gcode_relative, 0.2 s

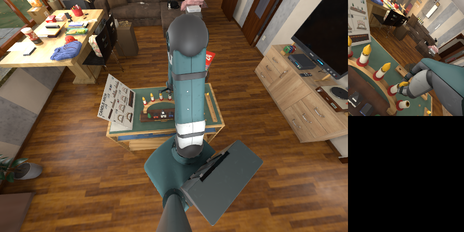R 461 -212 1040, 0 0 -100, 87 -50 0, 5, tips 15 32 125, 17 58 126, 7 45 71. Base. Camera -9 131 1709, 38 -31 -87, -63 -77 0

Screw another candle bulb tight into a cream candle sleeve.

G91 G1 X0.0 Y0.0 Z0.0 A0.0 B0.0 C0.0 S4.9
M100 (thumb) -3.4 -17.8 4.0
M100 (index) -3.4 17.1 4.8
